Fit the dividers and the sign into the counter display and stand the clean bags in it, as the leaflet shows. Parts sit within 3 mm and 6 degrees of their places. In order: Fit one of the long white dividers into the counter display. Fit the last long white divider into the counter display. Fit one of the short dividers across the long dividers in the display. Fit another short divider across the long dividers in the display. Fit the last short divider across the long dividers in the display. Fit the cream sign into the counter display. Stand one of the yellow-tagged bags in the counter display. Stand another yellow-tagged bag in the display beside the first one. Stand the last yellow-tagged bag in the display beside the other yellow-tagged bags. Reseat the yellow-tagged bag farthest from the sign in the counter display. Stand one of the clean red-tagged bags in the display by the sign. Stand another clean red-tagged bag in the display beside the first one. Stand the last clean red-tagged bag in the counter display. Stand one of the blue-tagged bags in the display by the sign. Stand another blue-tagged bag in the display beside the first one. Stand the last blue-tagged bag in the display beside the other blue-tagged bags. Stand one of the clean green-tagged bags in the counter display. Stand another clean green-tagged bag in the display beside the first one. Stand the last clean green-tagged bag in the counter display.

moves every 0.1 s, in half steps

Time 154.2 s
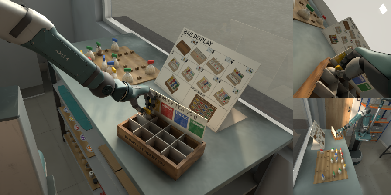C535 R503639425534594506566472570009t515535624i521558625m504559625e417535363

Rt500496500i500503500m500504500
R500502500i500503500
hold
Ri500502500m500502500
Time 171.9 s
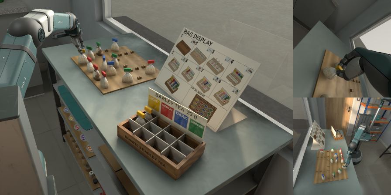C535 R418638547518598512484491598008t515536623i522559625m504559625e411572427

R503416499
R512406492500502500500
R527410481500504500500
R554434464500508500500
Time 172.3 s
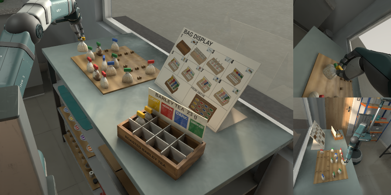C535 R421619546518598512486491599008t515536623i522559625m504559625e411567423

R575466449498512499500
R586488438498514499500
R588496435498514499500
R585498431500514500500
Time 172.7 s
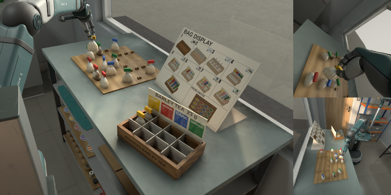C535 R438615533520598510495491599008t515536623i522559625m504559625e416557413

R584500429500514500500
R581500425498514499500
R577498424498514499500
R574498420498516499500m500498499
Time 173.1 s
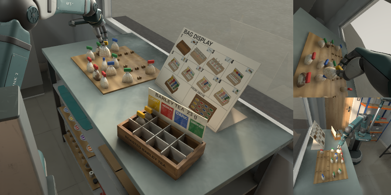C535 R454615517521597507506491599008t515536623i522559625m504559625e420548401

R573498418498516499500
R570500414498516499500
R567500411498516499500m500499500
R564498410498516499500
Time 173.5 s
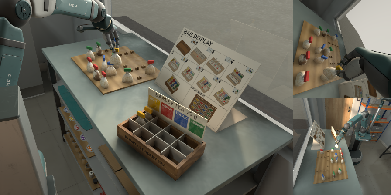C535 R469614499522597505518491598008t515536623i522559625m504559624e421542390

R561498406498516499500
R555500404498516499500
R552500402498516499500
R548498401498516499500
